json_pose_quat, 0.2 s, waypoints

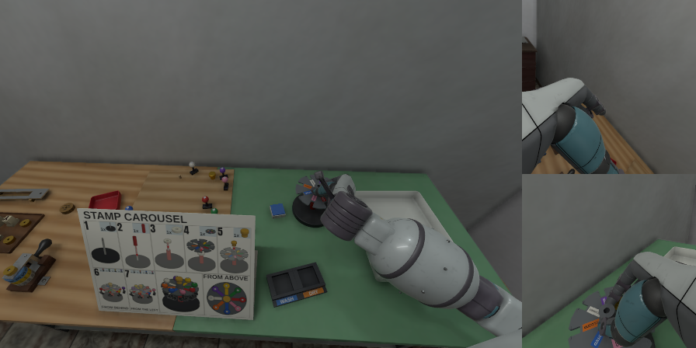R 594 -316 139, 66 21 -72, 31 -95 1, 8, tips 22 39 153, 24 79 154, 9 56 79. L 537 504 559, 54 -55 -64, -69 -72 5, 83, tips 21 14 152, 22 -126 154, 8 -54 93. Base. Head -13 45. Camera 178 -18 677, 69 -16 -71, -22 -97 0
{"right": {"position": [0.594, -0.316, 0.139], "rotation": [0.055, -0.915, -0.149, -0.371], "gripper": 0.008, "thumb": [0.022, 0.039, 0.153], "index": [0.024, 0.079, 0.154], "middle": [0.009, 0.056, 0.079]}, "left": {"position": [0.537, 0.504, 0.559], "rotation": [0.177, 0.844, -0.327, 0.386], "gripper": 0.083, "thumb": [0.021, 0.014, 0.152], "index": [0.022, -0.126, 0.154], "middle": [0.008, -0.054, 0.093]}, "base": [0.000, 0.000, 0.000], "head": [-0.226, 0.786]}

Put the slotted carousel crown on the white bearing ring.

{"right": {"position": [0.594, -0.316, 0.126], "gripper": 0.000, "thumb": [0.025, 0.060, 0.146], "index": [0.027, 0.057, 0.147], "middle": [0.009, 0.055, 0.080]}, "left": {"position": [0.536, 0.504, 0.559], "gripper": 0.084, "thumb": [0.021, 0.013, 0.152], "index": [0.022, -0.130, 0.153]}}
